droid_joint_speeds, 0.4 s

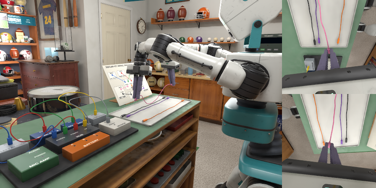R joints 110 32 -103 70 -83 106 -38, 539 -289 144, -8 -25 -96, 96 -29 0, 9. L joints 111 7 -111 55 -70 98 -38, 563 123 130, -3 23 -97, -99 -15 0, 9. Torso joints 336. Base. Camera 5 927 380, 53 -81 -23, -83 -55 1

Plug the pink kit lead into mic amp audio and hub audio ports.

[0.05, -0.26, 0.21, -0.50, 0.26, -0.01, 0.67, 1.00, 0.07, 0.23, 0.24, -0.25, 0.21, -0.12, 0.18, 1.00, 0.000, 0.000, 0.000, 0.000]
